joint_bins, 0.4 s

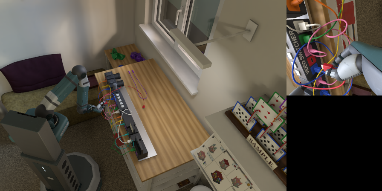R joints 28 58 137 -68 164, 469 -225 852, 95 -32 0, -7 -21 -98, 0, tips 18 37 124, 16 57 125, 7 45 63. Torso joints 679. Base. Camera -648 -793 2351, 65 13 -75, 25 -97 4

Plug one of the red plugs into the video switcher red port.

128 128 127 130 128 0 128 128 128 128 128 128 128 128 128 128 128 128 128
